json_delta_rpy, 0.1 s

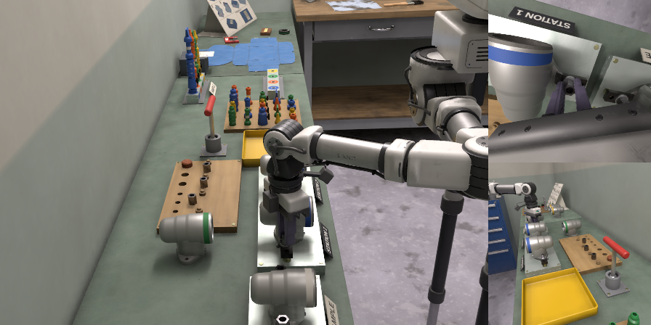R 580 197 73, 0 -1 -100, -45 89 0, 18. Base. Camera 600 1145 746, 6 -88 -46, -100 -4 -5

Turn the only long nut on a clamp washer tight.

{"arm": {"position": {"x": 0.6, "y": 0.5, "z": -0.2}, "rotation": {"roll": 0.1, "pitch": 0.0, "yaw": -6.1}, "grip": 0.00}}
